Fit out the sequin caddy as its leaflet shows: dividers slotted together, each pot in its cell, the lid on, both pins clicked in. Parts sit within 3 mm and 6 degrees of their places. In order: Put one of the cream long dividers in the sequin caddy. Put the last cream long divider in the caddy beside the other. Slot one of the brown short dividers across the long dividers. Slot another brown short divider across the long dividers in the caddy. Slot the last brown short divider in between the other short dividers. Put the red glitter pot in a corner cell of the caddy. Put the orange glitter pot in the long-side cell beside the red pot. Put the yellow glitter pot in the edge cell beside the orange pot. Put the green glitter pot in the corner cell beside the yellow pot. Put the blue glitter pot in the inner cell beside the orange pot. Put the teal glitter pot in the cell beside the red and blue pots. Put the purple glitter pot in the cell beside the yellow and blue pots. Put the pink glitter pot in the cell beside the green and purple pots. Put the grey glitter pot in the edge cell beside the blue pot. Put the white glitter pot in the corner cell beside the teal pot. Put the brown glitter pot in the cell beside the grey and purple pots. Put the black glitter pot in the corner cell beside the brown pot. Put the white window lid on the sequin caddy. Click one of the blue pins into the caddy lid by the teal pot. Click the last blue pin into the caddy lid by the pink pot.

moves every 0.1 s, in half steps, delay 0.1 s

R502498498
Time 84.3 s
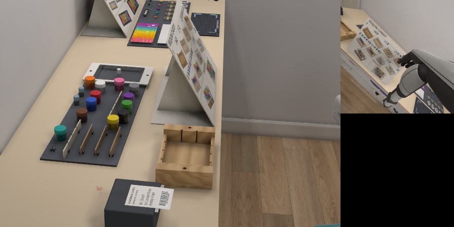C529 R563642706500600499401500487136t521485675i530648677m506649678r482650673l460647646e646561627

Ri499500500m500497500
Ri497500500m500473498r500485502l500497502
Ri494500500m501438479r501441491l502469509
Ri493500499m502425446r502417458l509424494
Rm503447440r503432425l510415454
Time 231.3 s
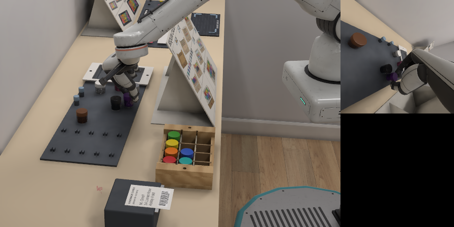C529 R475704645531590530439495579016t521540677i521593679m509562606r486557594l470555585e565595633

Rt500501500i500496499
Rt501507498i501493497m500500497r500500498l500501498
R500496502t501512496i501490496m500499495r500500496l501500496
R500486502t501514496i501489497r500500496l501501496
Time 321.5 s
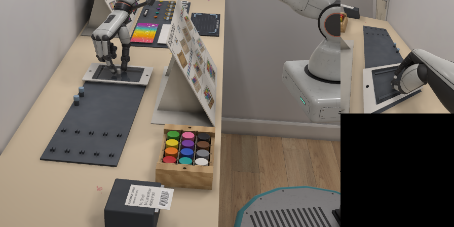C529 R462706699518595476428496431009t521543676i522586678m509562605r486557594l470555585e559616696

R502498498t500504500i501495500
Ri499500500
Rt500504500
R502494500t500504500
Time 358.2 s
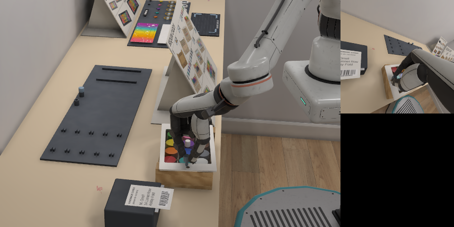C529 R518692543497600503428495569002t522551676i523583678m510564589r486561580l469559573e599586601

hold
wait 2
R502498502
R502500502
hold
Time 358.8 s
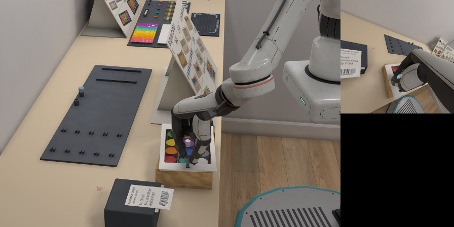C529 R518692542496600503428495569002t522551676i523583678m510564589r486561580l469559573e599585601

hold
hold
R502498502
R502500502
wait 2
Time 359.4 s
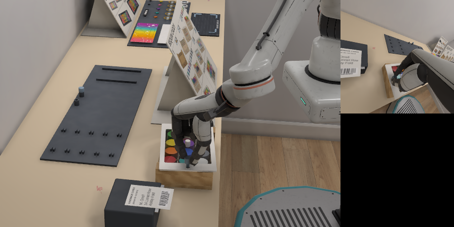C529 R519693542496600503428495569002t522551676i523583678m510564589r486561580l469559573e599586601

hold
R500498502
R496498502
R494498502
R494498502
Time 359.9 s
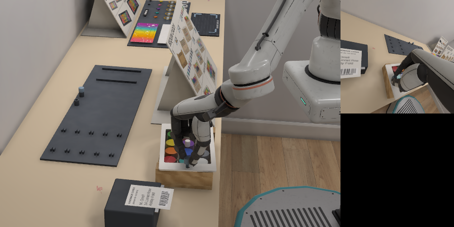C529 R518693542496600503428495569002t522551676i523583678m510564589r486561580l469559573e599586600

R494498502
hold
R498498502
hold
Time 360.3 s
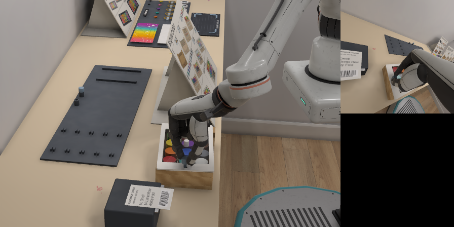C529 R517693542496600503428496569002t522551676i523583678m510564589r486561580l469559573e598587600

hold
hold
hold
R502500504
R502502504
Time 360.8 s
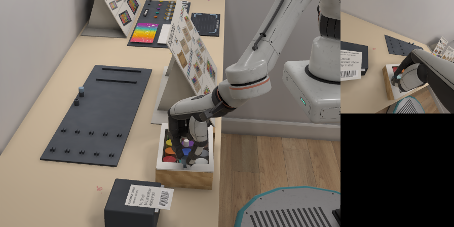C529 R517693542496600503428496569002t522551676i523583678m510564589r486561580l469559573e598587600

R502504502
R500506502
R500506502
R502506502
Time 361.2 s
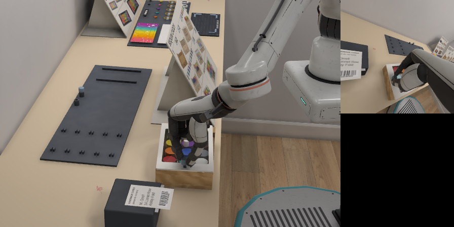C529 R516694542496600503428495569002t522551676i523583678m510564589r486561580l469559573e598587600

R502506504t501516494
hold
hold
R502500502
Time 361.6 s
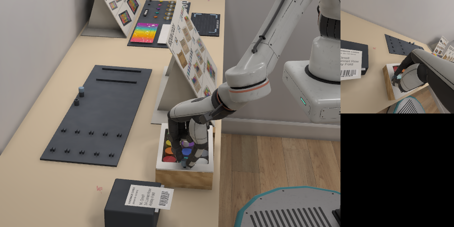C529 R516695543496600503428495569002t521551676i523583678m510564589r486561580l469559573e597587600

hold
hold
R502502502
R502504502
R502506502
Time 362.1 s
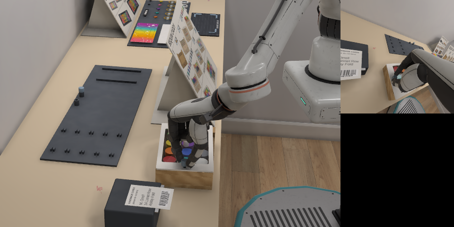C529 R516695542496600503428495569002t521551676i523583678m510564589r486561580l469559573e597587600

R502508502
R502508502
hold
hold
R502502502t501508498i501491497
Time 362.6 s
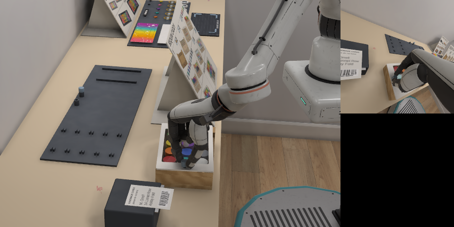C529 R516695542496600503428495569002t521551676i522584678m510564589r486561580l469559573e597588600

R502498502t501500500i500499500
Rt500499500i500501500
R502496502t500499500i500501500
R502488502t500498500i500502500
R506476502t500498500i500502500
R516468493498500498500t500491500i499509500m500497504r500500504l500499502
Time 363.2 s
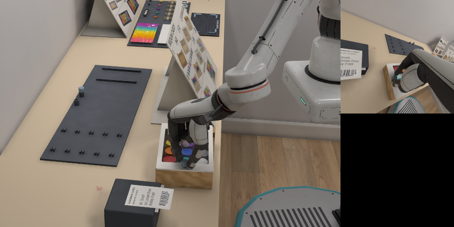C529 R517695542496600503428495569005t521548676i522586678m510564589r486561580l469559573e597587600

R525468485498500496500t500488501i499511500m500499505r500499506l501497508
R525476483498500496500m499499510r500495507l500499506
R522490487496500496500m499500507r500498507l500499503
R514498491t501498500m500500504r500499507l500500502
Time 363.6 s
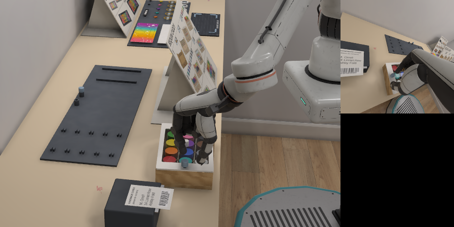C529 R521689539498600501428498569021t521537677i522597678m509563596r486558586l469557579e600585601

R510498496498500498500m500500503l501500502
Rm500500503r500500503l501500502
Rm500500503l501500502
Rm500500503r500500501l500500502
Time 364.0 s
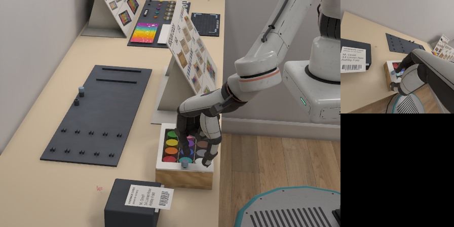C529 R523689538500600500428500569023t521536677i522598678m509562602r486557593l469557581e600585601

Rm500500503l500500502
Rl500499502
hold
Rl501499501
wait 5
R502504500
R502510498
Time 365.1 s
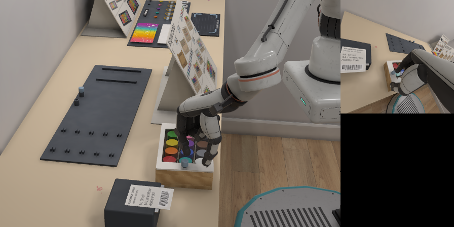C529 R523689538500600500428500569023t521536677i522598678m509562605r486557594l470555584e600585601

R502514498
R502512500
R502510502
R502510504
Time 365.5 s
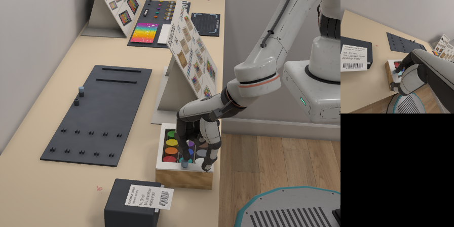C529 R523692537500600500428500569023t521536677i522598678m509562605r486557594l470555584e600586600

R502514504
R504518504
R506520504
R506522506i499503501
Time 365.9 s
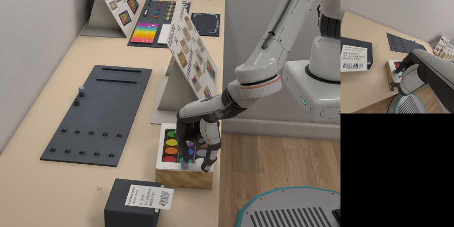C529 R523692537498600500428499569022t521536677i522596678m509562605r486557594l470555584e600586599

hold
Ri499504501
hold
Ri499505501
hold
Ri499506501
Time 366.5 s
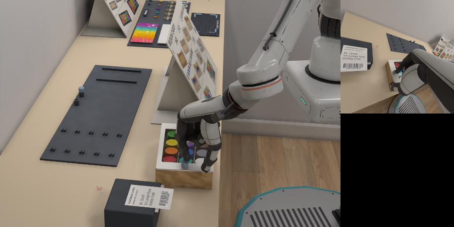C529 R523692537497600500428498569022t521535677i522595677m509562605r486557594l470555584e600586599

R504520506
R504514506
R504508506i498506502
R504500506
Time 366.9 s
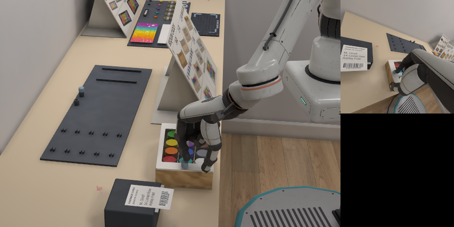C529 R523692537498600500428498569023t521535677i522597677m509562605r486557594l470555584e600586599

R502494506
R500492508
R500492508i500500499
Ri501497499
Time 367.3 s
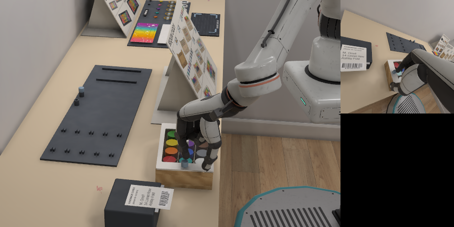C529 R523692538500600500428500569025t521535677i520602679m509562605r486557594l470555584e600586600

Ri501496499
hold
hold
R502502502
R502506502
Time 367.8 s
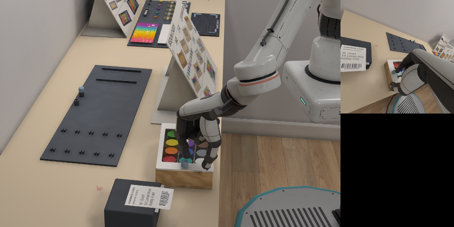C529 R523691538500600500428500569023t521535677i521598678m509562605r486557594l470555584e600585600

R502508502
R502508504
R502512504
R502516502
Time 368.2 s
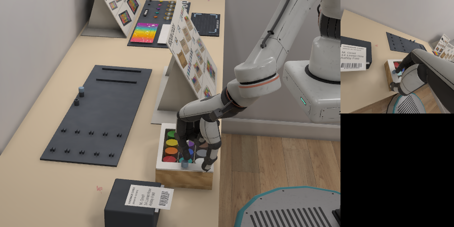C529 R523692538499600500428500569023t521535677i521597678m509562605r486557594l470555584e600586600

R504518502
R504516504
Ri500501501
hold
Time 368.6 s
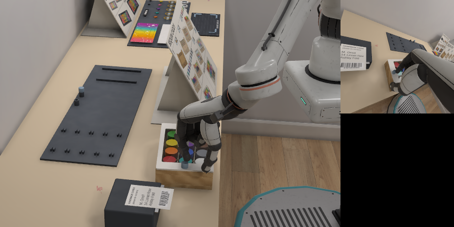C529 R523693538498600500428499569022t521535677i521597677m509562605r486557594l470555584e600586599

hold
hold
R504504502
R504494502i500502501
R502490504i499502501
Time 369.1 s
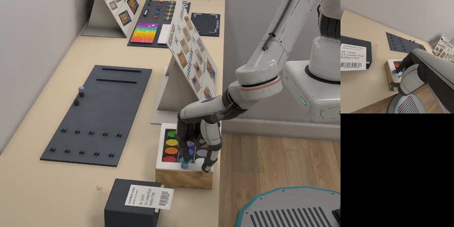C529 R523693538499600500428499569023t521535677i522598678m509562605r486557594l470555584e600586599

R498492506i499501500
R491494516i500499499
R481498531500502500500
R464498553
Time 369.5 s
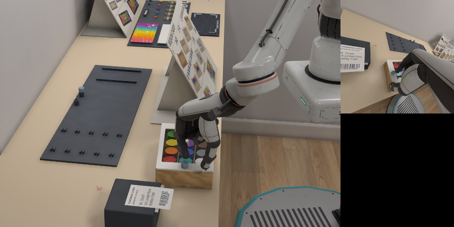C529 R522692540500600500428500570023t522535677i521598678m509562605r486557594l470555584e600585601

R449502574500502500500
R439500588500504500500
R437500591
R437500590502504502500
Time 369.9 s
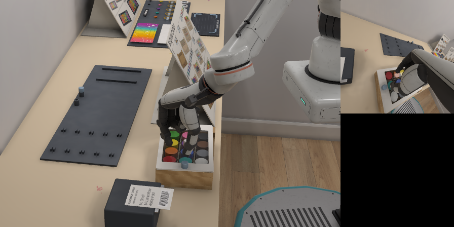C529 R510693556500600500430500571023t522535677i522598678m509562605r486557594l470555584e596582607

R438500592502504502500
R438502592502504502500
R438500592502504502500
R438500592502504504500
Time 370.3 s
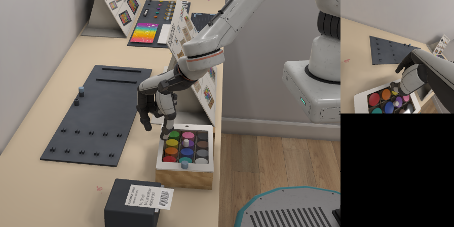C529 R496693576500600501432500573023t522535677i522598678m509562605r486557594l470555584e590579615

R438500592502504504500
R438500592502504502500
R436500593502504502500
R436500593502504504500
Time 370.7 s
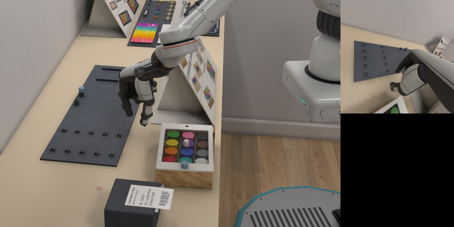C529 R482694596500600501434499575023t522535677i522598678m509562605r486557594l470555584e584579623

R436500593502504504500
R436500593500504502500
R437502590500504502500
R438502592502504504500
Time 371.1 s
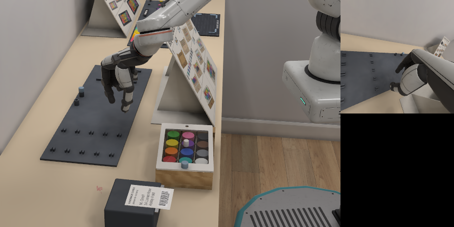C529 R468695615500600501436499576023t522535677i522598678m509562605r486557594l470555584e578581630

R438500592502504504500
R436500593502504504500
R436500593
R435500591502504502500
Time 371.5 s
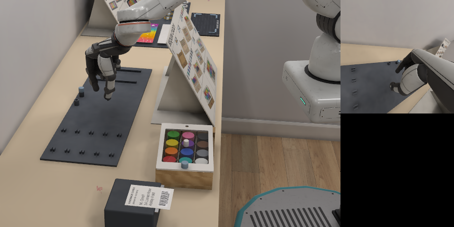C529 R454695635499600502438497578023t522535677i522598678m509562605r486557594l470555584e570586637

R435500591
R441502584502504504500
R451504572
R468504547
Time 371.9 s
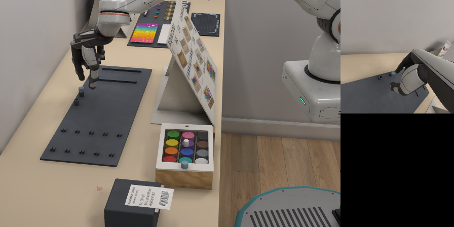C529 R440696654499600503440497580023t522535677i522598678m509562605r486557594l470555584e562595644

R483502523
R492498508
R496500506
R500500502500502502500
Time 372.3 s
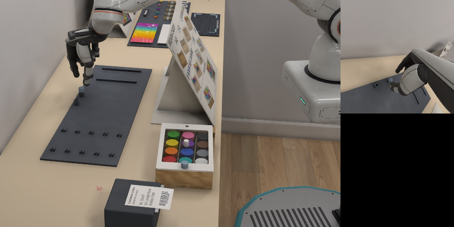C529 R436697659498600503440496580023t522535677i522598678m509562605r486557594l470555584e559599647

hold
R502498500
hold
hold
R502498500
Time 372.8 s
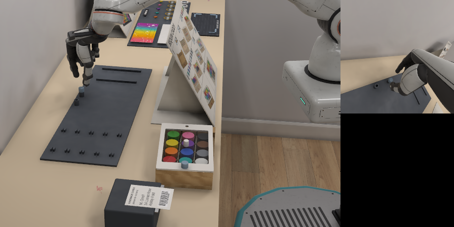C529 R436697659497600503441496580023t522535677i522598678m509562605r486557594l470555584e559599647

hold
R502498498
hold
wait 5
R502504500
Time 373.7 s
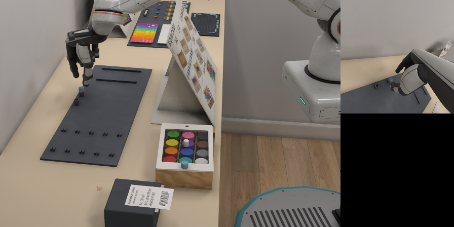C529 R436697659497600503441496580023t522535677i522598678m509562605r486557594l470555584e559599647

R502514498
R502526498
R500534500
R502530502
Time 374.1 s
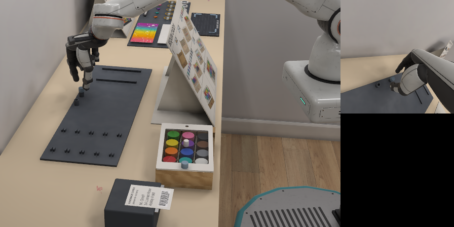C529 R436701659497600503441496580023t522535677i522598678m509562605r486557594l470555584e558600647

R502518502
hold
R502500500
hold
hold
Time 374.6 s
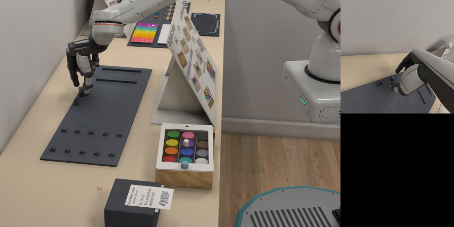C529 R436705659497600503441496580023t522535677i522598678m509562605r486557594l470555584e557602647

Rt500503500i500498500
Rt500505500i500496500
Rt500505500i500496500
Rt500505500i500495500
Rt500504500i500495500
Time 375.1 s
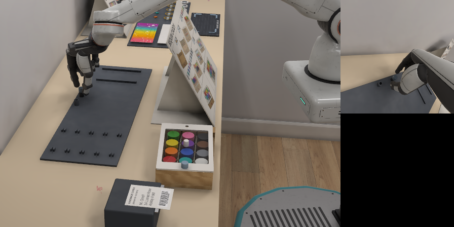C529 R436705659497600503441496580017t522540677i522595678m509562605r486557594l470555584e557602646

Rt500504500i500495500
Rt500504500i500495500
Rt499504500i500495500
Rt499504500i500495500
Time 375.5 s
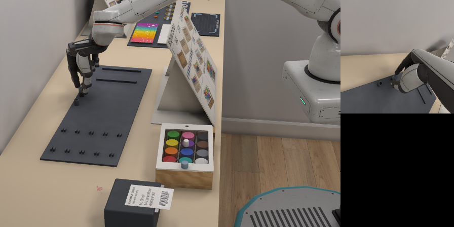C529 R436705659497600503441496580009t522545677i522589678m509562605r486557594l470555584e557602646

Rt500505500i501495500
Rt500505500i500495500
Rt500501499i500498499
Rt501504498i501495498m500500499r500500499l500500499
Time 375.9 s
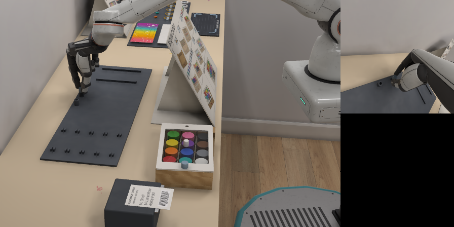C529 R436705659497600503441496580003t521549677i522584679m509562605r486557594l470555584e557602646

Rt501508497i502491497m500500495r500500496l501500496
Rt501510497i502490497
Rm500500495r500500496l501501496
Ri501491497m500500496r500500496l501501496
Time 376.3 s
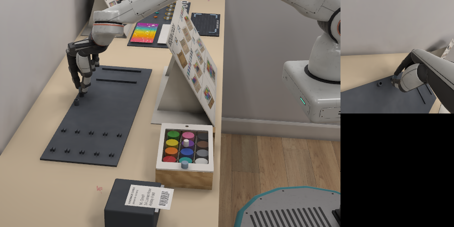C529 R436705659497600503441496580002t521550676i523583678m509562601r486557591l470555581e557602646

Rm500500496r500500496
Rm500500496r500501496l500501497
Rm500500496r500501496l500501497
Rm500500496r500501496l500501497
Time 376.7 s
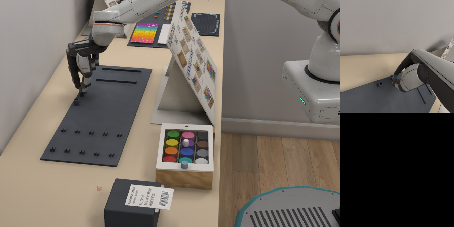C529 R436705659497600503441496580002t521550676i523583678m509562596r486557586l470557577e557602646

Rm500500496r499501496l500501497
hold
Rm500501497r499502498l500501498
hold
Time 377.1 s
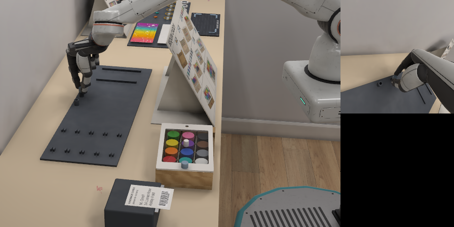C529 R436705659497600503441496580002t521550676i523583678m510563591r486558581l469558573e557602646

hold
R502494502r500502499
R502486502
R502474500
R506460496502500500500
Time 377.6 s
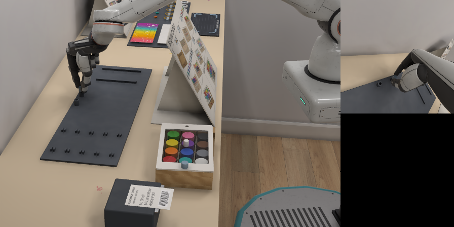C529 R436704659497600503441496580002t521550676i523583678m510564589r486561580l469559572e557602647

R509448486
R523454463502500502500
R536466439504500504500
R549482418506502504500
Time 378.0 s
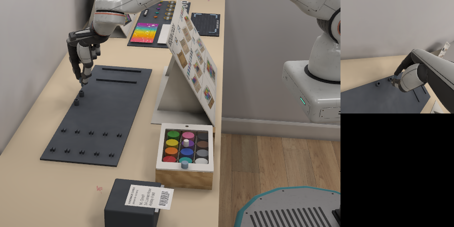C529 R438695655496600504441494580002t521550676i523583678m510564589r486561580l469559572e560596645

R554490406506504504500
R556494400508504504500
R556494402508502502500
R558496400506502502500
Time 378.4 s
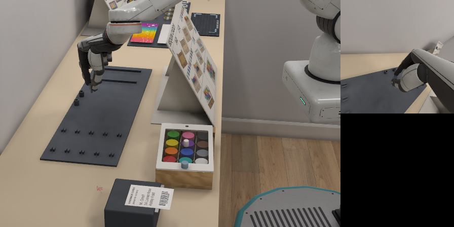C529 R449692636492599510443488581002t521550676i523583678m510564589r486561580l469559572e567590635

R558494400506504504500
R556496402506504504500
R556496400506502502500
R558496404506502502500
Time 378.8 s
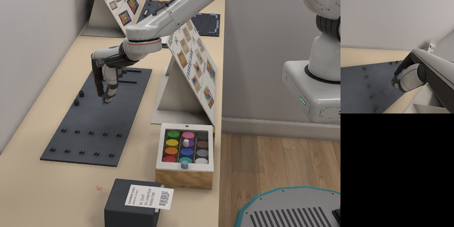C529 R461691614489598515445481581002t521550676i523583678m510564589r486561580l469559572e573589625

R561494410506504502500
R571494427
R582494449498502498500
R595494476492502494500
